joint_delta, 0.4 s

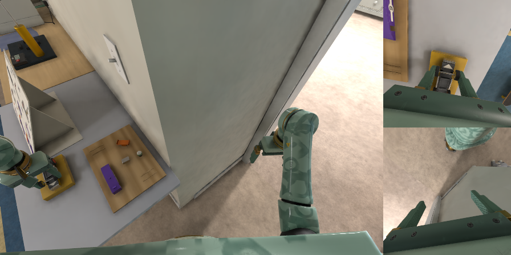R joints 11 -1 11 108 114 152 104, 382 -296 90, 0 0 -100, 0 100 0, 110. L joints 31 75 -58 94 92 -71 74, 352 484 68, 1 0 -100, -58 81 0, 51. Torso joints 393. Base. Camera 121 -4 660, 59 -3 -81, -5 -100 0

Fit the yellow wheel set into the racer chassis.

L498484499475495506486489 B500500500
